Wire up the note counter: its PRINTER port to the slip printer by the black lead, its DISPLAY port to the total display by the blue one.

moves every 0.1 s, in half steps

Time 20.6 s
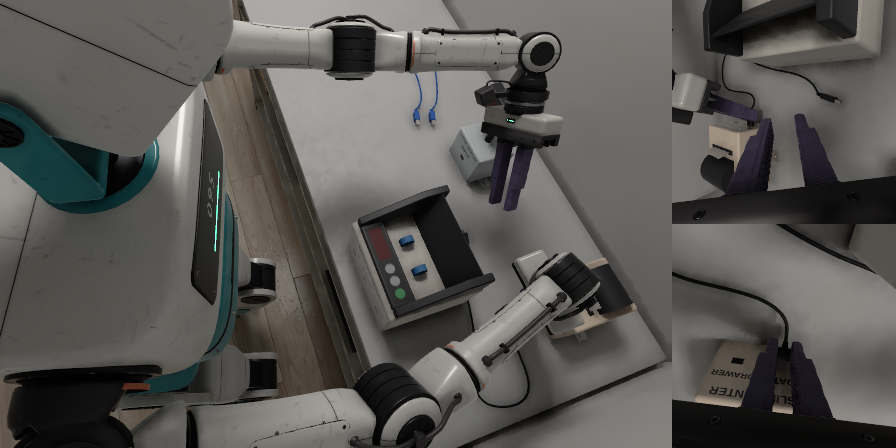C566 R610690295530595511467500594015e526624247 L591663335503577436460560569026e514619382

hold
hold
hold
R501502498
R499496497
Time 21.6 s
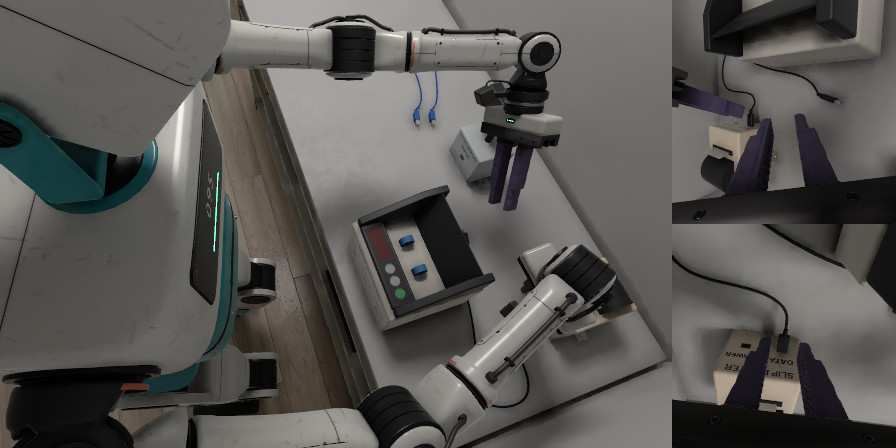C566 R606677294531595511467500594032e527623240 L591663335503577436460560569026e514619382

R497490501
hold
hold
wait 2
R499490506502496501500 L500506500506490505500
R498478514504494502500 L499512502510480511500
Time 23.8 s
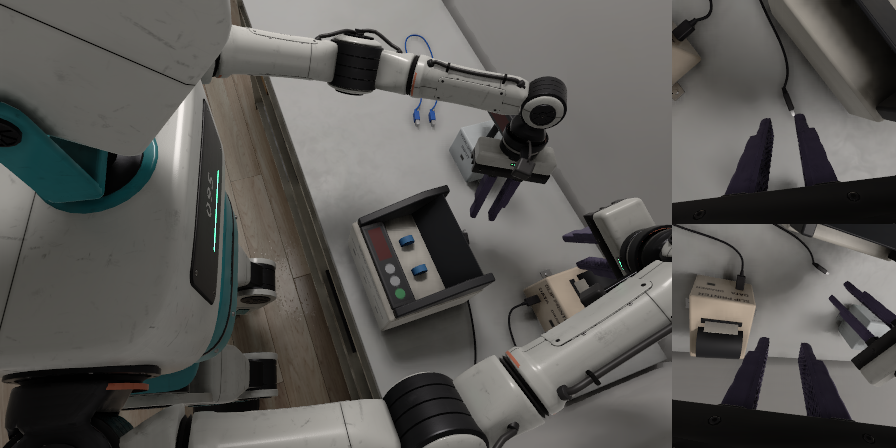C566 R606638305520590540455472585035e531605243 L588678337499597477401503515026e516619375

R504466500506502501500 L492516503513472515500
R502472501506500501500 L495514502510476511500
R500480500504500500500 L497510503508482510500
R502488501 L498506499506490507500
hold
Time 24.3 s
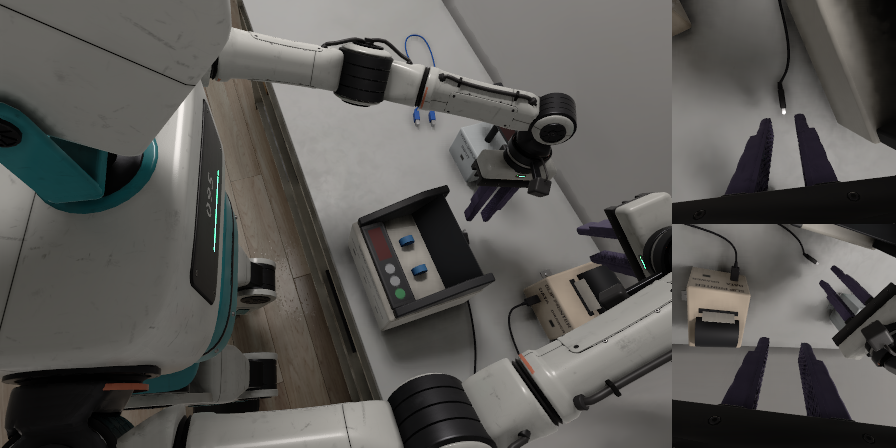C566 R606631305520588543456468584035e532601243 L586682338492599485401491495026e519616367

L499500502
hold
L500500500
hold
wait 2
L501498498
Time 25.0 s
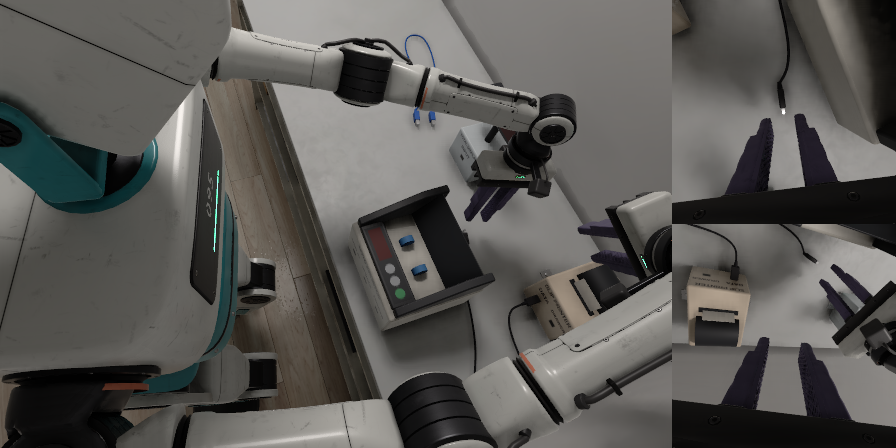C566 R606631305520588543456469584035e532601243 L586682338492599485401491495026e519616367

hold
hold
hold
L499528497
L497552492
L495556491
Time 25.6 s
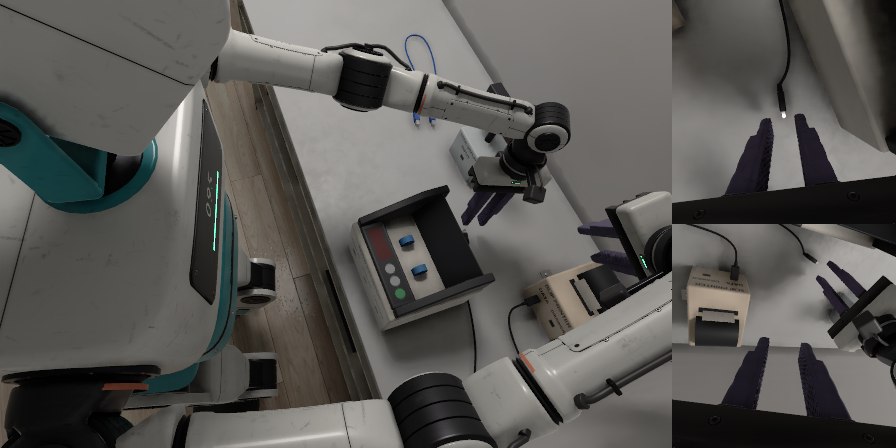C566 R606631305520588543456469584035e532601243 L586687337492599485401491495026e519618365

L497548492
L498540495
L498532495
L497518497
hold
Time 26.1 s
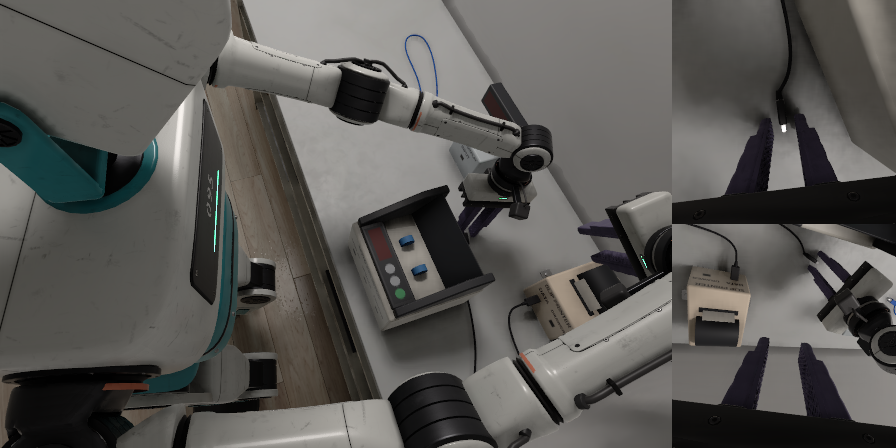C566 R606631305520588543456469584035e532601243 L585697335492599485401491495026e518622362

L502500501
L502500501498502499474
hold
L500500500500500500500
hold
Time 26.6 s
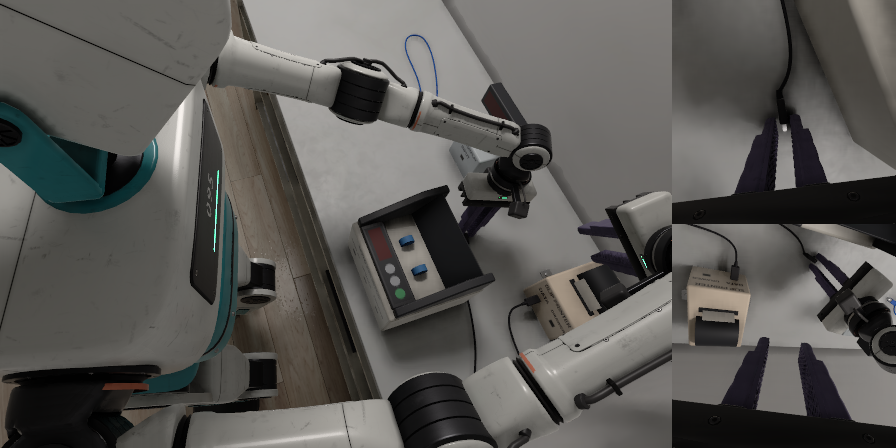C566 R606631305520588543456469584035e532601243 L585697336492599485400491496009e518622362

hold
hold
hold
hold
L501472503
L505448504498500499500
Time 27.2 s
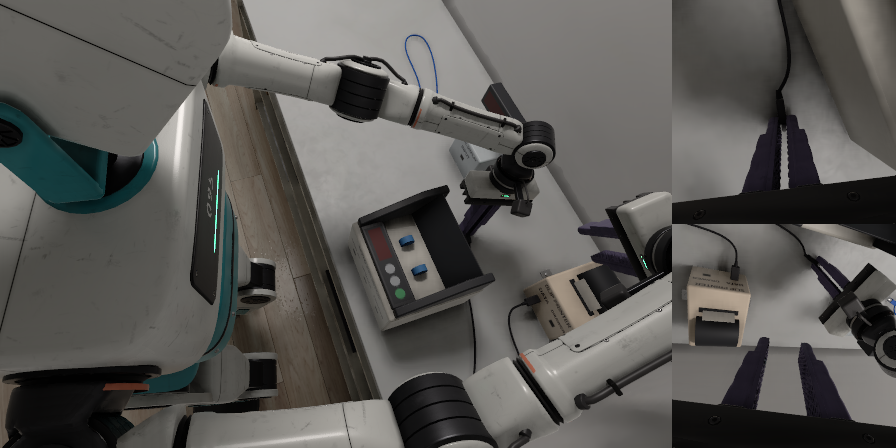C566 R606631305520588543456469584035e532601243 L586693336493599485400492496008e518621363

L512442497491504491500
L519452487483508484500e493502549
Re500496491 L522458481479510479500
L525460479478512477500
L526462477476512476500
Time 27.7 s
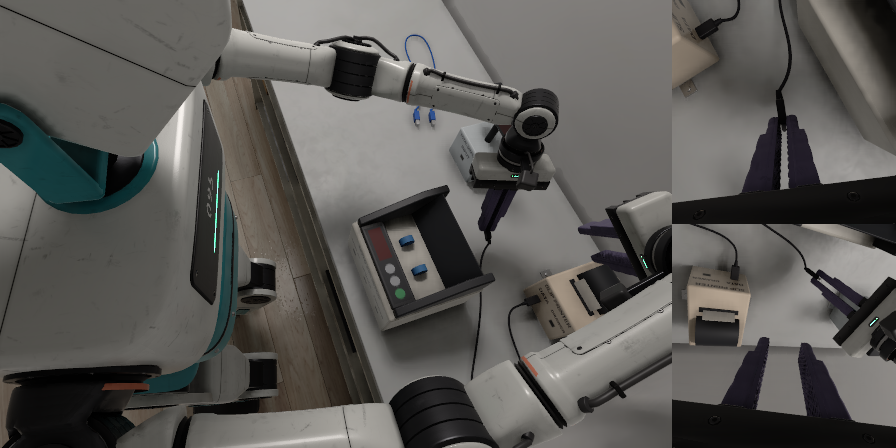C566 R606631305520588543456469584035e532600242 L591680332508595469401510505008e515622375

L527462475476512476500
L526462477476512476500
L524460476476512476500
L525460479476512476500
L524460476476512476500
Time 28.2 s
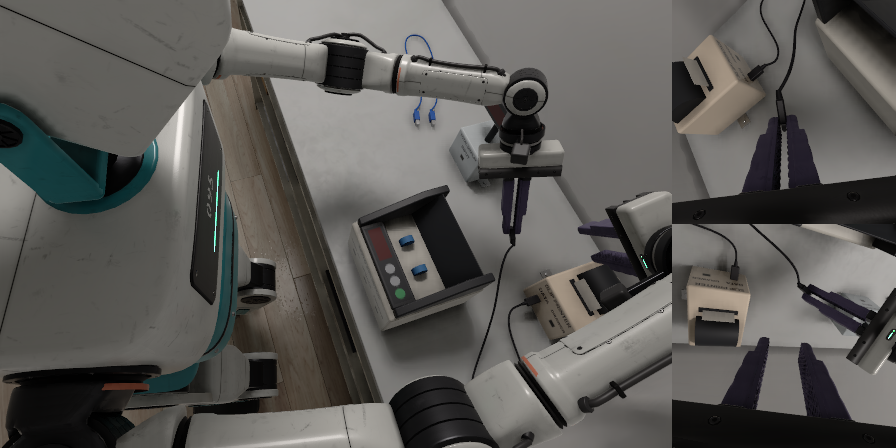C566 R606631305520588543456469584035e532600242 L598669325523581447407534511008e512626381

L524460476476512476500
L523458478478512477500
L523458478478512477500
L523458478476512476500
L523458478476512476500
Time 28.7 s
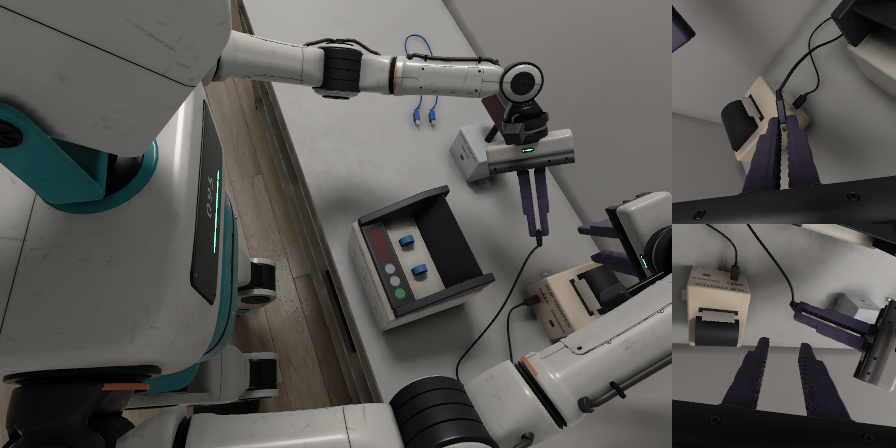C566 R606631305520588543456469584035e532600242 L605657319532561428418557511008e510629381

L523458480476512476500
L522456477476512476500
L521456479476510476500
L521456479476510476500
L520458481478512477500
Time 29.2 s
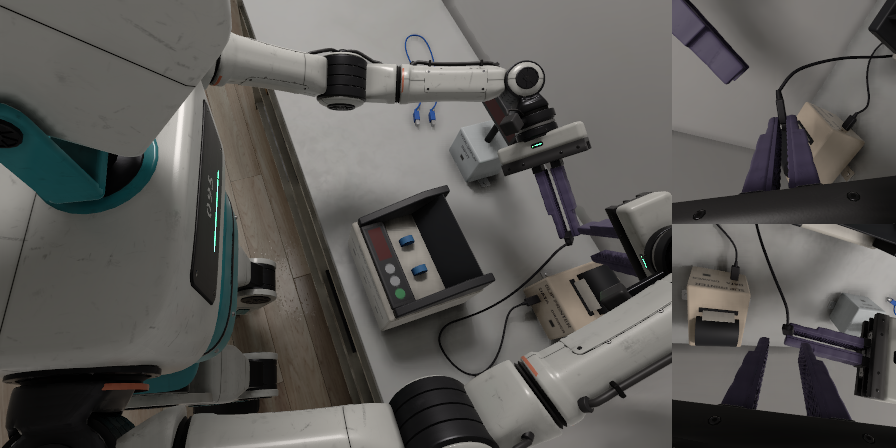C566 R606631305520588543456469584035e532600242 L611646313534535413435576504008e512629376

L516464483482510481500
L512474488487506485500
L505486494
hold
L500500500500500500500
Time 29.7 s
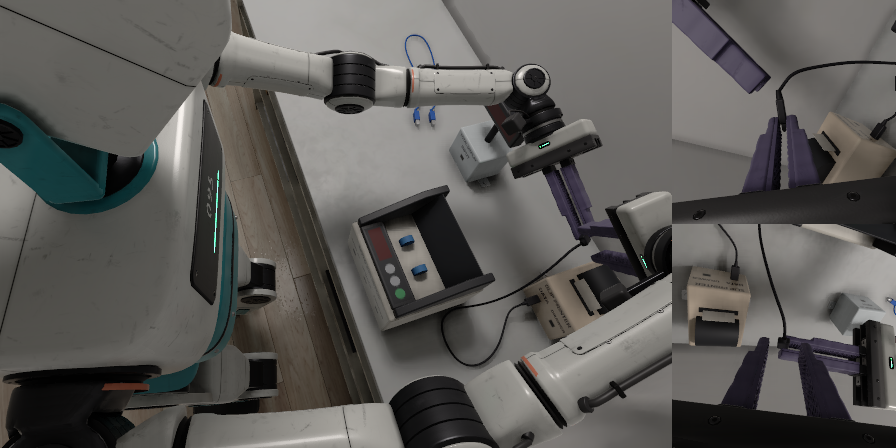C566 R606631305520588543456469584035e532600242 L613641311533525409442581501008e515626371

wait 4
L501500503
hold
hold
L500500500
hold
hold
hold
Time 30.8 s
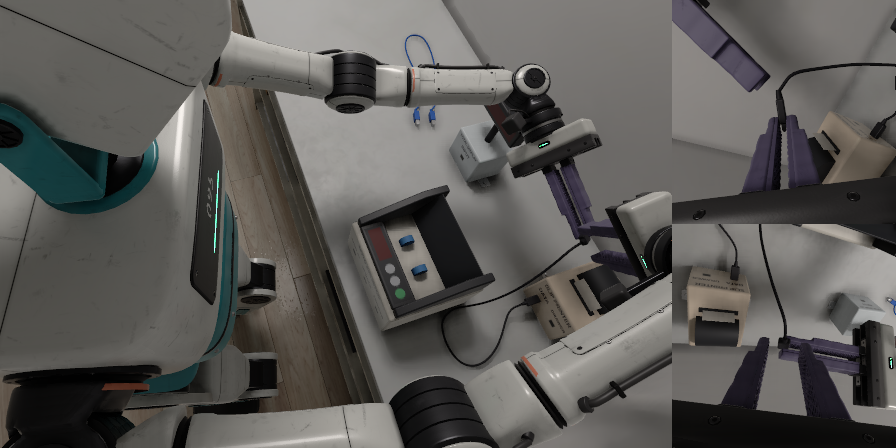C566 R606631305520588543456469584035e532600242 L613641311533525409442581501008e515625371

R504522511502500501500
R508542521504498502493
R509546524
R507534519
R503518508
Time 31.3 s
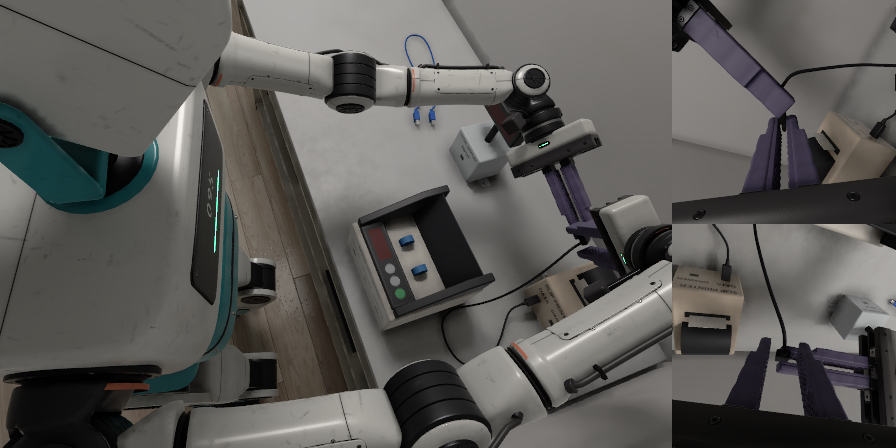C566 R608640309518587545455467583028e531603246 L613641311533525409442581501008e515625371

hold
hold
R500500500500500500472
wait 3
L500500500
hold
hold
L500500500500500500518
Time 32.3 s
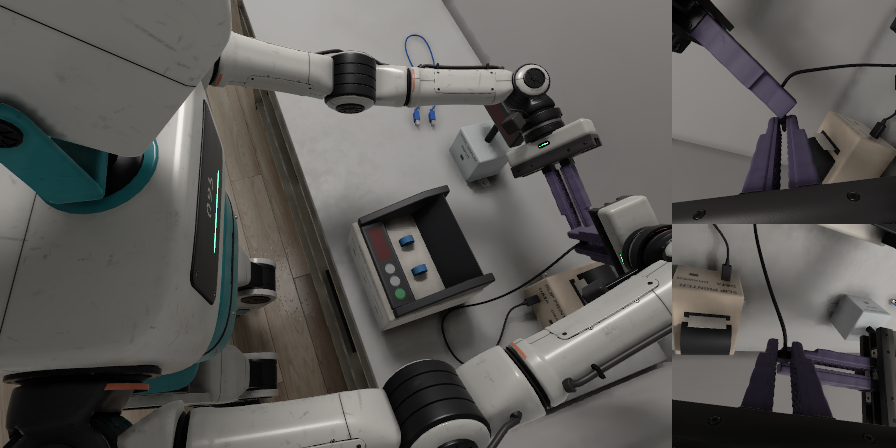C566 R608640309519587545455467583015e531603246 L613641311533525409442581501008e515625371

hold
hold
hold
hold
hold
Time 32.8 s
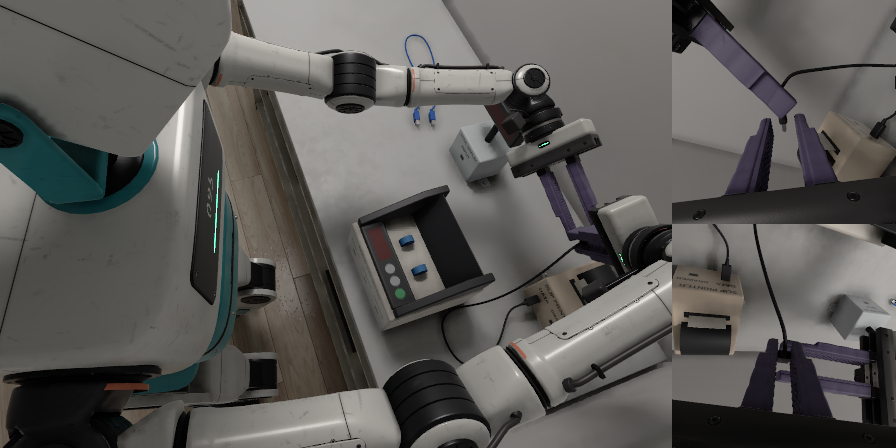C566 R608640309519587545455467583015e531603246 L613641311533525409442581501026e515625371

L495498511
L489492530
L485490542
L486488540
L490492526
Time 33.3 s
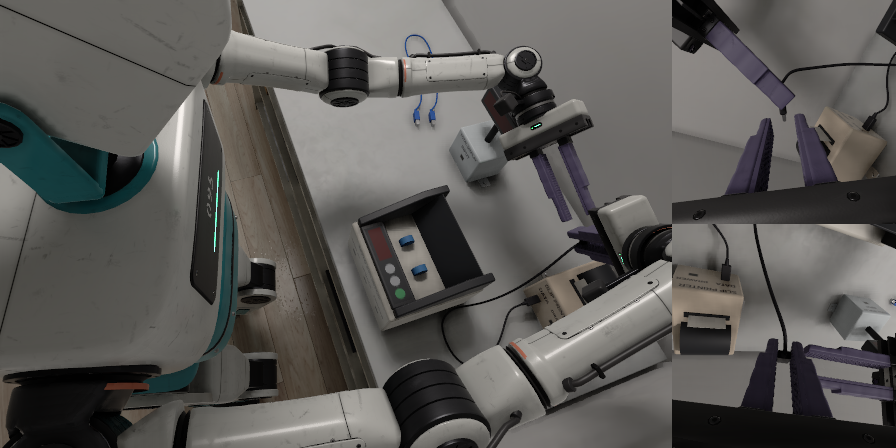C566 R608640309519587545455467583015e531603246 L610639320534525409442581501026e513628376

L495498511
L499498502
hold
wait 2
B499500500
B492500495
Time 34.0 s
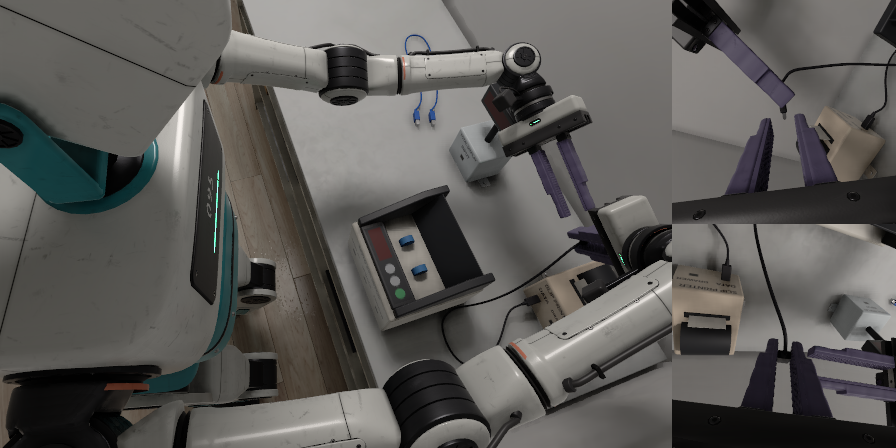C566 R608640309519587545455467583015e531603246 L609638320533525409442581501026e512628377

L498500499 B480500486
B466501475
R497494497 B454501467
L499498497 B445502462
B441502459
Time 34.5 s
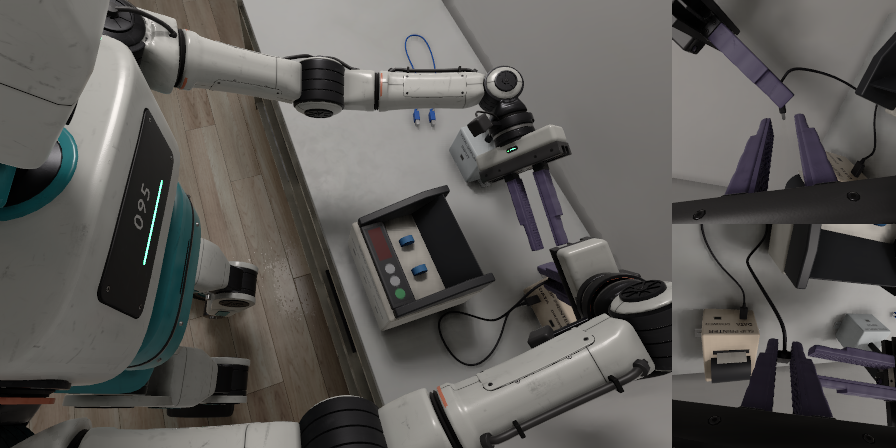C566 R589640291523587543464467587015e506603237 L591639302524525406442581506026e500628369

L498498499 B441502458
B445502460
R500502500 B452502465
B462502472
B475501481
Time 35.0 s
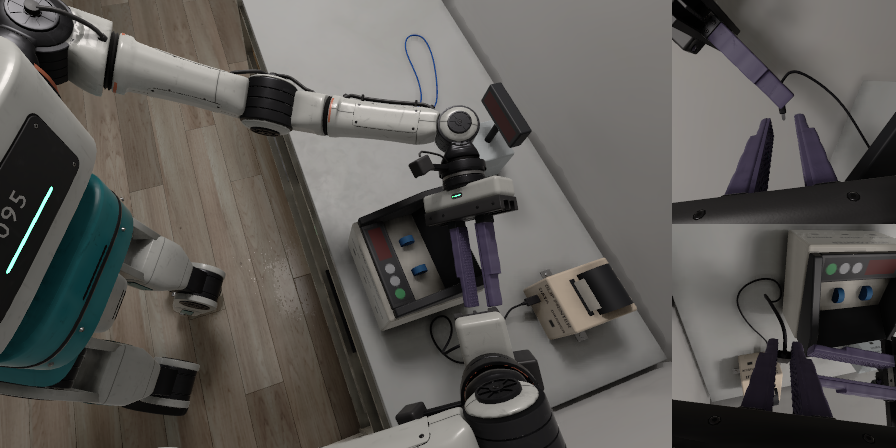C566 R558640270529587539476467591015e469603227 L562638280511525404444581514026e481628359

R503504503 L505502504 B489500492
hold
hold
hold
hold
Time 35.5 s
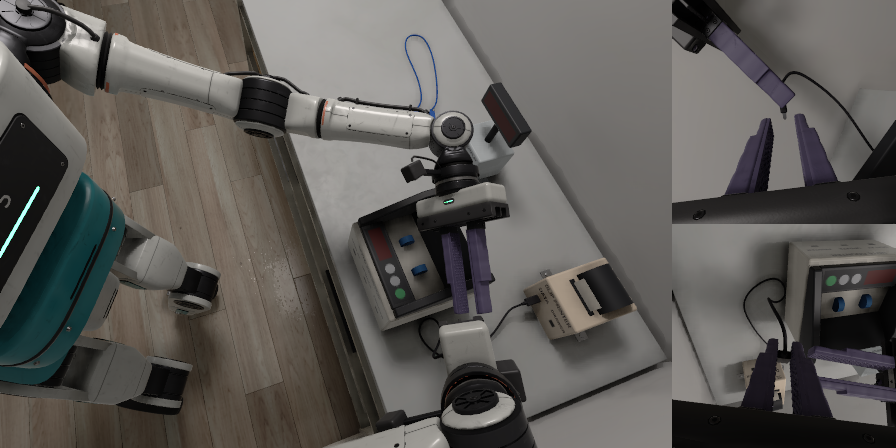C566 R555641268529587539478467592015e465603227 L560638279509525404444581515026e480628358

L498500499
hold
hold
hold
R496530498498500490500
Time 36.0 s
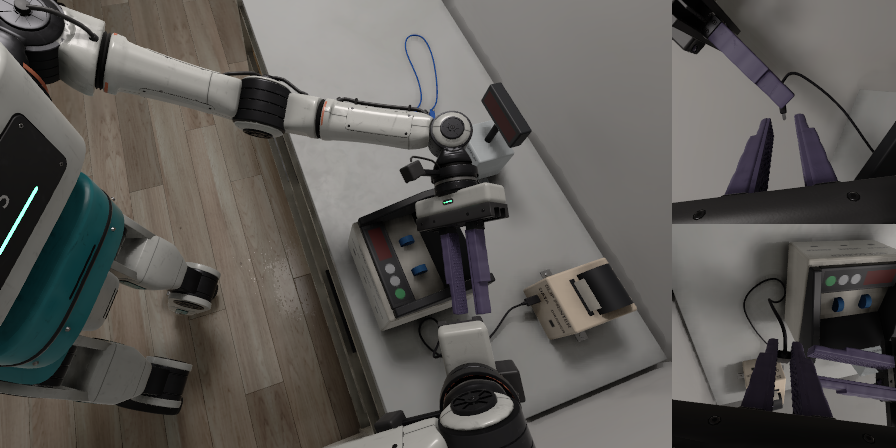C566 R555641268530587539477467592015e465603227 L559638279509525404444581515026e479628358

R491562496494500480500
R485584495493500473500
R480590495494498471500
R473592501493498468500
R465588504493498468500
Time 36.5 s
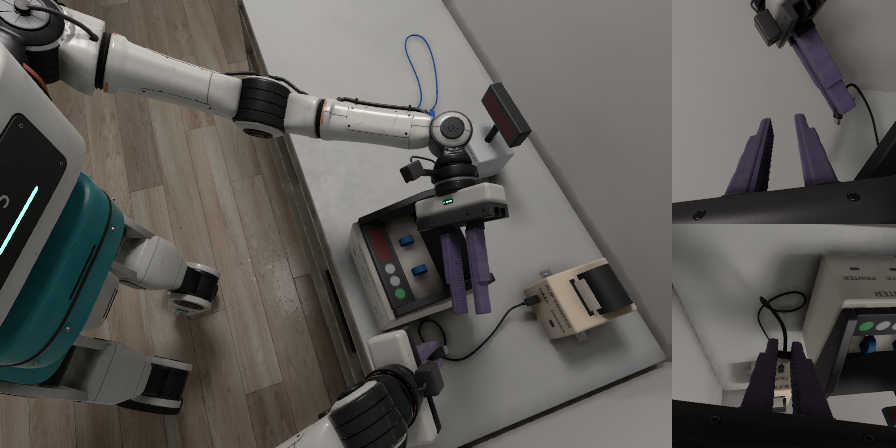C566 R550664268553578532470482594015e453632213 L559639279509525404444581515026e479628358

R454578510493498468500
R443568514493498468500
R428548518492500470500
R418526526493500473500
R424510546494498480500
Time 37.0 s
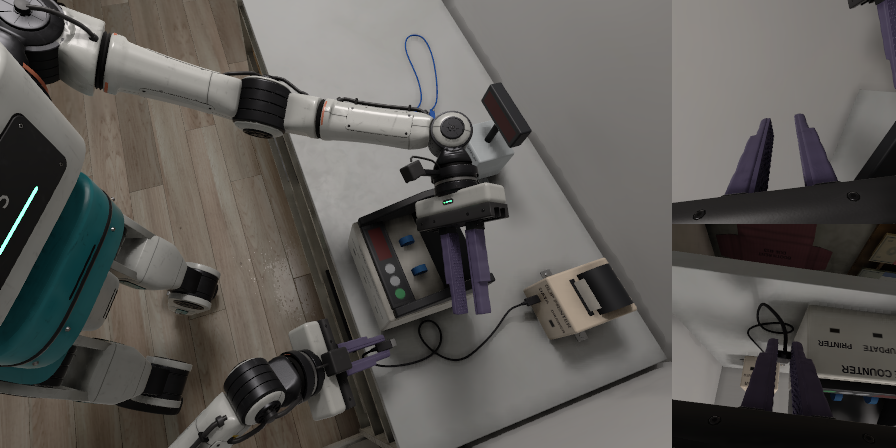C566 R531678273573563528466498594015e430652204 L559638278509525403444581515026e479628358

R436504563497498488500
R458500562498500495500e489522533
R475500550e504512530
R489500530
hold
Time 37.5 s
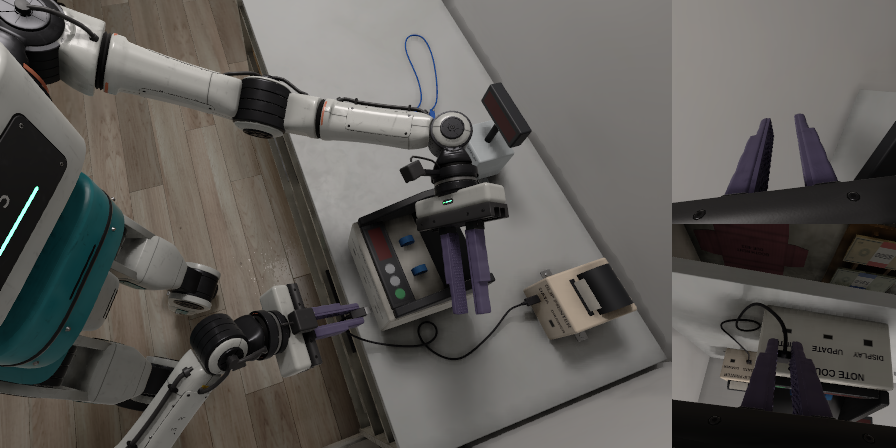C566 R522678285575560527466500594015e426658211 L559638279509525404444581515026e479628358

hold
hold
hold
R505524502
R510548507500502500500
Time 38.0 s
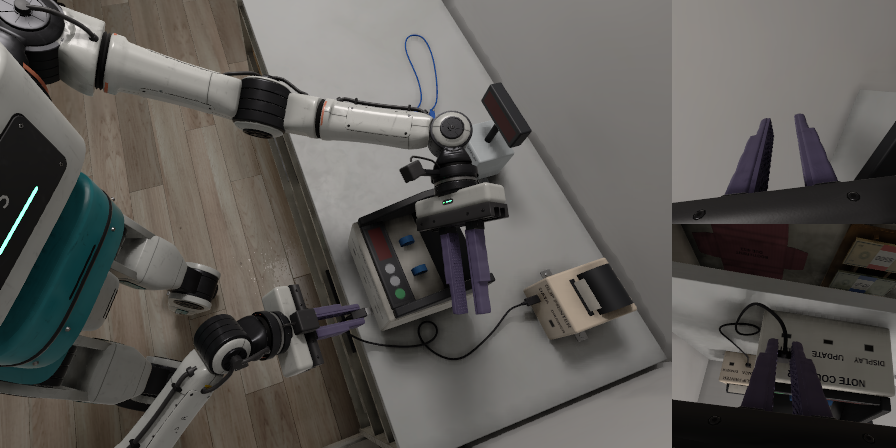C566 R523682286575560527466500594015e426659211 L559638278509525404444581515026e479628358

R511554509
R511548509
R510532507
R511516505
R514504504
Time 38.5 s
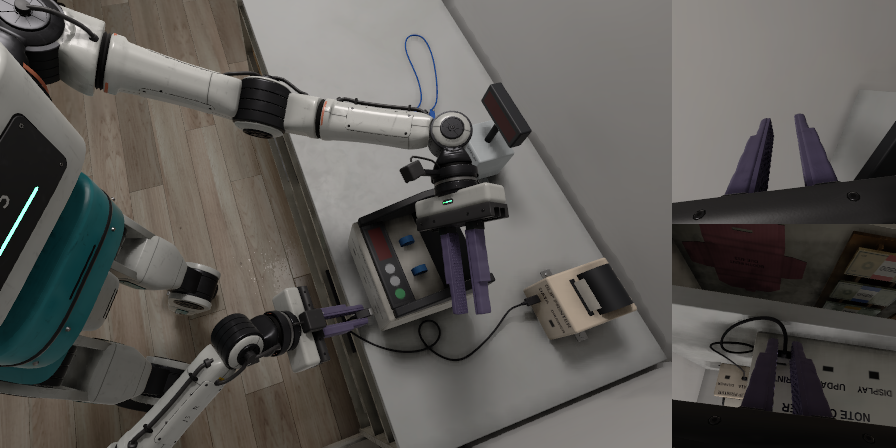C566 R526691288575560526467500594015e425661215 L559638279509525404444581515026e479628358

R514500504
R514500504
R512500503
R510500502
hold
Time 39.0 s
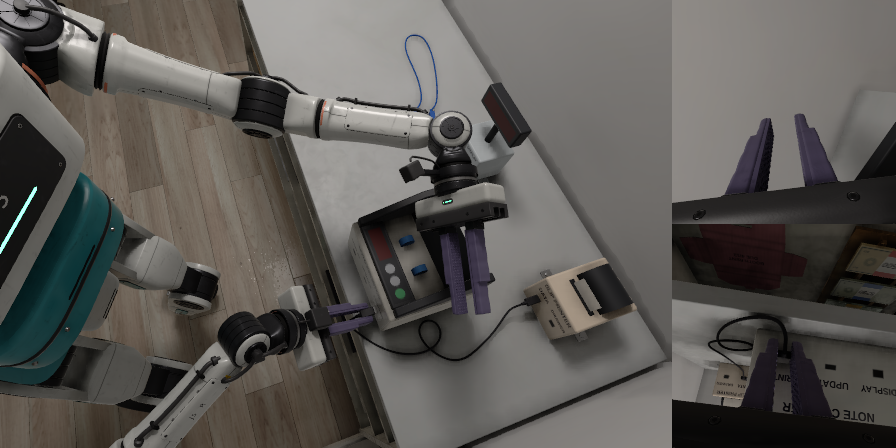C566 R528690288575560527467500594015e427660216 L559638278509525404444581515026e479628358

hold
R514502504501502498500
R519502507
R521502507501500498500
R519502507
R519502507501500498500
